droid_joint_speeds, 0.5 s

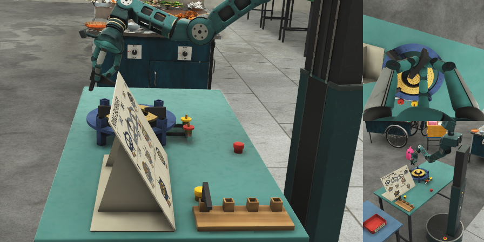R joints 31 43 66 47 -95 90, 619 -213 201, 28 -4 -96, -44 -89 -10, 6, tips 0 -19 153, 7 4 150, -7 4 149. Torso joints 776. Base. Camera 848 1333 614, -30 -89 -34, -95 30 5

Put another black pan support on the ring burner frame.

[0.20, 0.15, -0.53, -0.11, 0.38, 0.49, 1.00, 0.000, 0.000, 0.000, 0.000, 0.000, 0.000, 0.000, 0.000, 0.000, 0.000, 0.000, 0.000, 0.000]
